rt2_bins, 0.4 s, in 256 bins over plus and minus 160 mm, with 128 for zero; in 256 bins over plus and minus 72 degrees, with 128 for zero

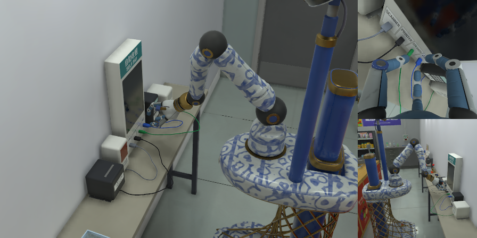R 556 -111 917, 77 -8 -63, 16 -93 32, 40, tips 0 -28 146, 24 14 146, -24 14 146. Base. Camera 64 1328 1977, 21 -79 -57, -97 -26 0

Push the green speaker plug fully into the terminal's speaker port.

0 125 128 146 129 128 128 184 128 128 128 128 128 128 128 128 128 128 128 128
